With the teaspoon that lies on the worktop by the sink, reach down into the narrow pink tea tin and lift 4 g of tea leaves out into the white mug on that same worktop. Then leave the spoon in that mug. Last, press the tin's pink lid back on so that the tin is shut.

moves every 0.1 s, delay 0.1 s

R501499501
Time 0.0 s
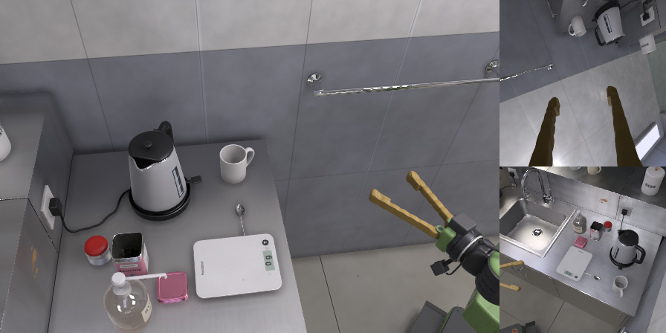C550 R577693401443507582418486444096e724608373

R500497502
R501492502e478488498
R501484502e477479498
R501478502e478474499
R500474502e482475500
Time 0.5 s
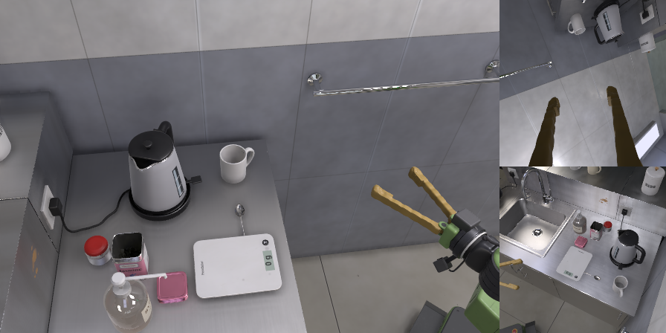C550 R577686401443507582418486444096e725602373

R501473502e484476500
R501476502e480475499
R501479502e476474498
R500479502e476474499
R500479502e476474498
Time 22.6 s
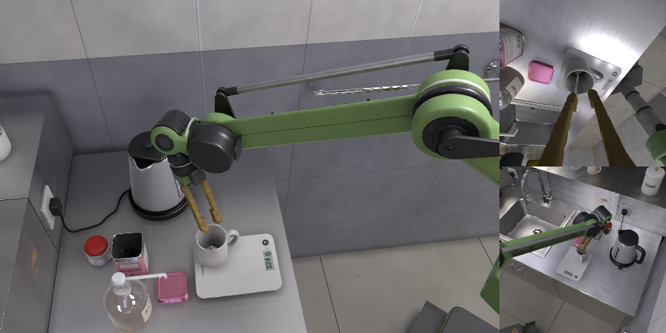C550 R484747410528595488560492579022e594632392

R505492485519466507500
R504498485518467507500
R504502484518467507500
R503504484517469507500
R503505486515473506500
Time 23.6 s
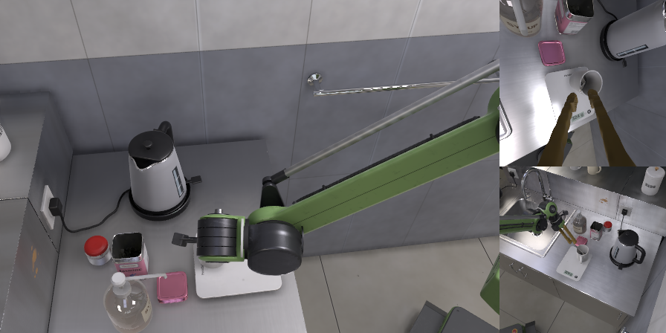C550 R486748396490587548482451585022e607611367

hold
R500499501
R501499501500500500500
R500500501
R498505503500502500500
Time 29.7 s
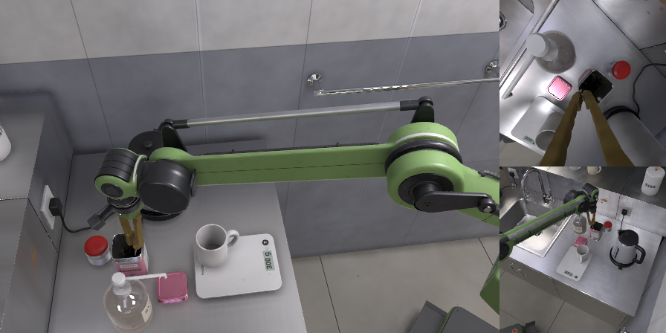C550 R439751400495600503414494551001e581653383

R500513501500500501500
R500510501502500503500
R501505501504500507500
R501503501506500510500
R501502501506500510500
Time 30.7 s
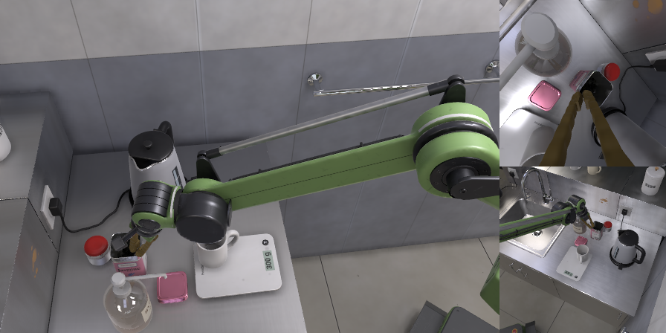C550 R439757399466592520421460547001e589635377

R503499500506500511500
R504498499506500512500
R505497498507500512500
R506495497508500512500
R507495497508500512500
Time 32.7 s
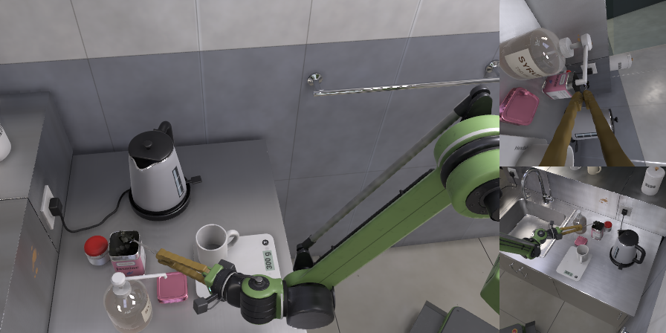C550 R455749390416522550481402511001e592629363

hold
hold
hold
R511498501500502500500
R522497500500505500500
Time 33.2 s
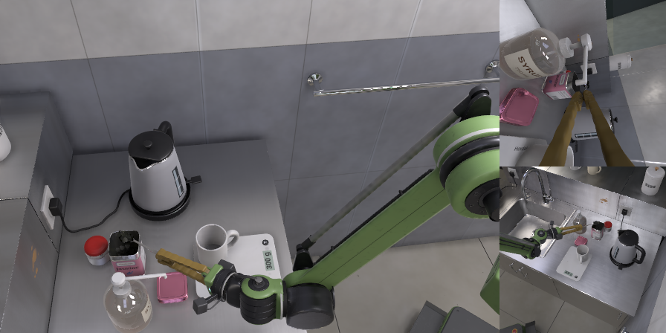C550 R457749390417522551481402511001e593629363

R529497500500507500500
R531498500500507499500
R533498501499508499500
R534497501499508500500
R532498501500508500500
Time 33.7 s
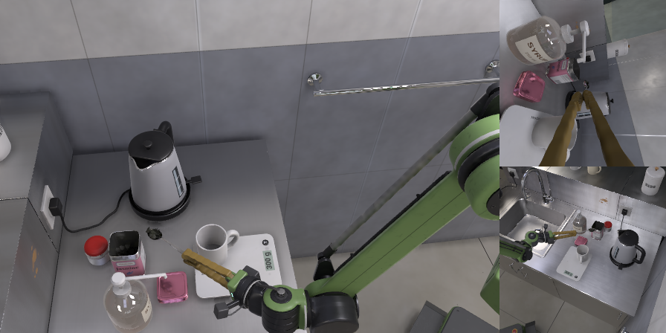C550 R474748390424523561483403515001e597624358

R532499501500508500500
R532500501500508500500
R531500502500508500500
R531500502500508499500
R530500502499508499500
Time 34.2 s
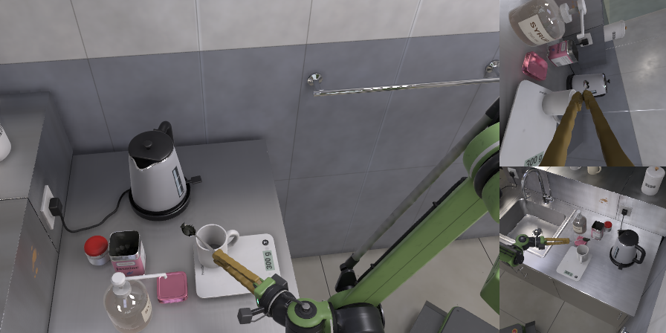C550 R492748390434523571484403517001e599621354

R525499501498506498500
R519499501495505496500
R510495503491503493500
R501491505487501490500
R496488508484500487500
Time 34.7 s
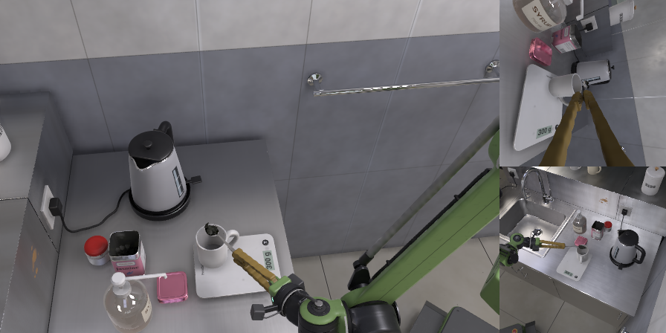C550 R499745391444543571473410534001e608611355

R494486509482499486500
R492485511481499485500
R491485512480499485500
R490486513481499486500
R489487514481500485500
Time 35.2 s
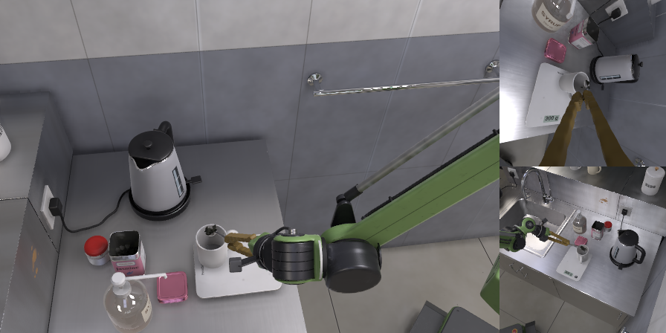C550 R495738396460576551452435559001e624597367

R489489516481500485500
R487490517481500486500
R487492516482500487500
R488494515483500487500
R490496514486499489500
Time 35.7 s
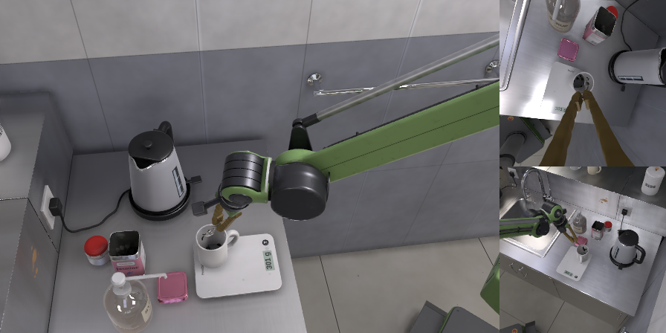C550 R488733405485597520439475575001e619601378

R493497512488500492500
R495498509492500494500
R496499507495500496500
hold
R501499502499500500500
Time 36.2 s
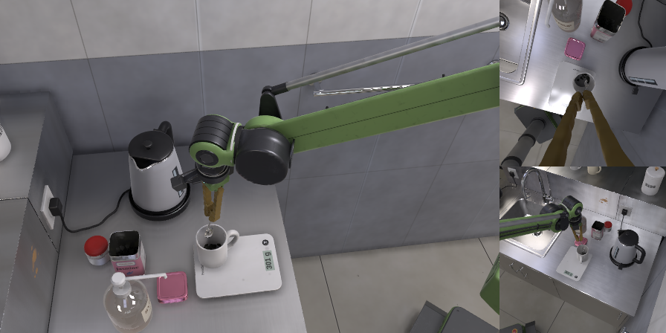C550 R485733409495600506437492578001e614606384

hold
hold
hold
hold
R492486500498498498500
R481474499497496497500
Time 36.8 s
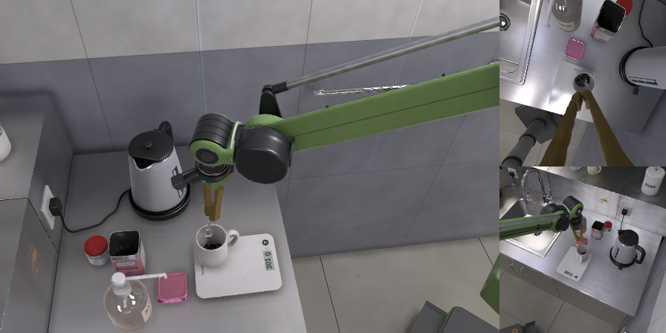C550 R484732409495600505437493577001e613607384

R467479497498494498500
R457490494499491500500
R451497493500490501500
R450499494501489502500
R450500495501489503500
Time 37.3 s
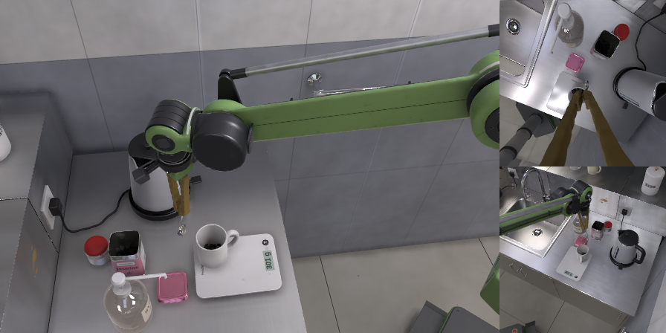C550 R463724406499600502426497567001e598623384

R451501495501490503500
R459507495501491502500
R467512495500492502500
R474518495499494501500
R484530497499496499500
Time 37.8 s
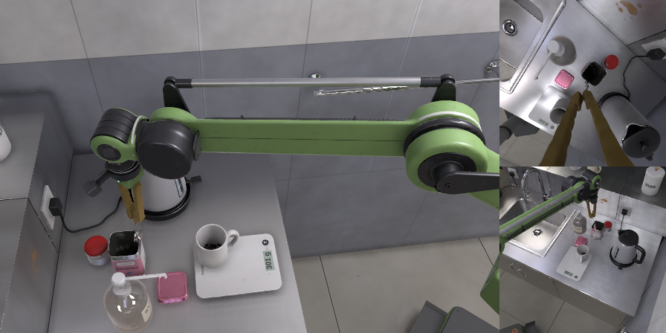C550 R440728402496600503416495553001e583649384

R495536498499498499500
R503530498498500498500
R508520497498500497500
R508513497498500497500
R507510497498500497500
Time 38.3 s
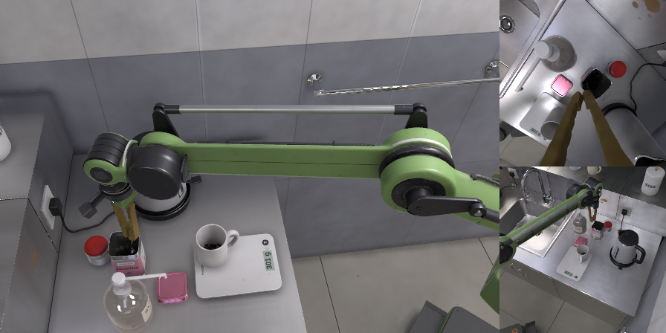C550 R439744400500600500414500551001e580657384

R504511500
R500514501
R499514501
R499513502501500501500
R499513503502500503500
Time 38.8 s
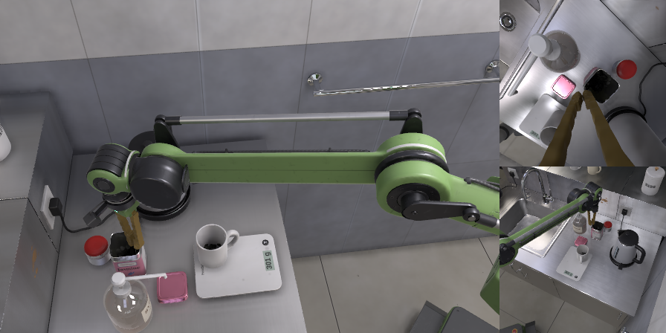C550 R440751399502600499414502551001e578661384

R499511502502500505500
R499507502504500507500
R500504502505500508500
R501503501506500510500
R501502501507500511500
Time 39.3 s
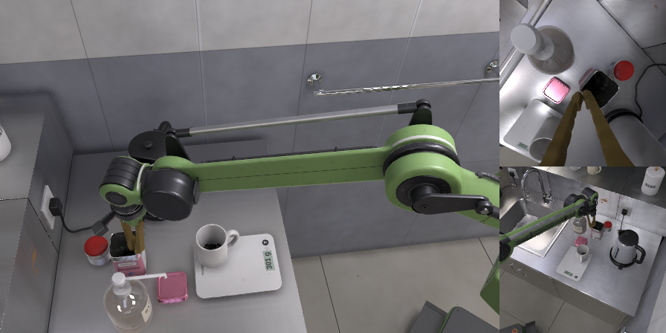C550 R439756400490599506415488551001e583649382

R502501500507500510500
R501500500506500510500
R501500501506500511500
R503499500507500511500
R503499500507500511500
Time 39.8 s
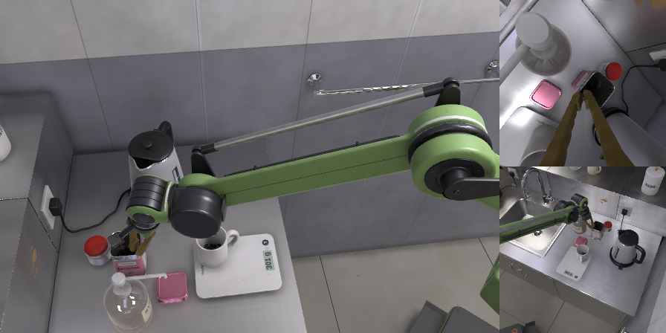C550 R439757400469594518420465548001e589636378

R503499500507500511500
R504498500507500511500
R505497498507500512500
R507496497507500512500
R508495497508500512500
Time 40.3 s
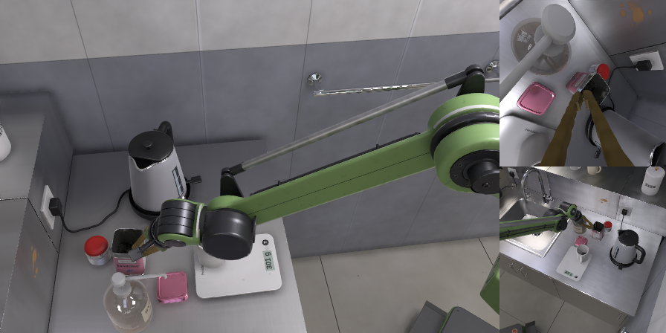C550 R441757399450581529430442542001e593628374

R510495496508500513500
R511496495508501514500
R510497495509501515500
R510498495509500514500
R511496494507500512500
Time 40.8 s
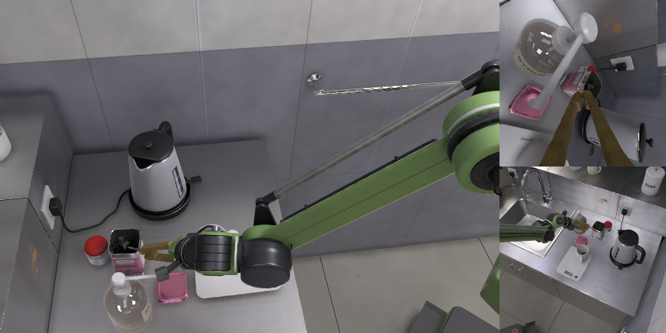C550 R446755396431560541449420531001e595625369

R513496494506500511500
R513499495508500512500
R512500495508500513500
R510495494507501512500
R508489496506501509500
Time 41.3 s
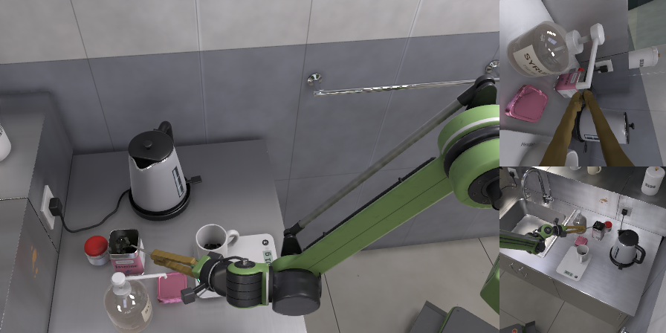C550 R453754392419536547469407518001e593629364

R506486498504500506500
R504487500502500504500
R503492500501500502500
hold
hold
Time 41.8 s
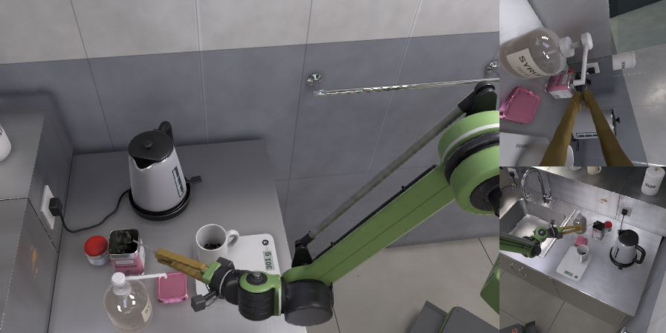C550 R455749390417526549477403513001e593628363

hold
hold
hold
hold
hold
